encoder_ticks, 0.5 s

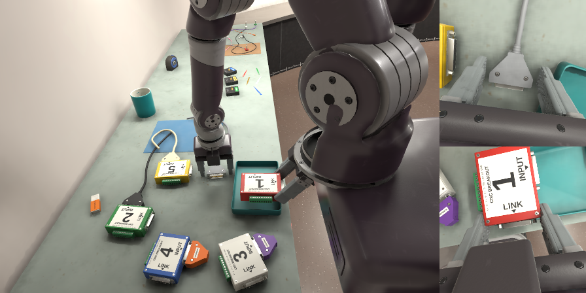R joints -60 53 22 100 -34 -33 8, 234 250 64, 0 60 -80, 100 -4 -3, 69. L joints 43 30 65 73 -107 -7 -110, 344 420 18, 20 3 -98, 10 -100 -1, 68. Torso joints 783. Camera -245 310 555, 79 12 -61, 8 -99 -10
1364,2651,2297,3184,1663,1677,2134,69,2538,2391,2784,2880,828,1969,800,68,783

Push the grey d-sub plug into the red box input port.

1364,2650,2298,3185,1663,1674,2133,59,2537,2393,2793,2869,831,1969,797,28,783
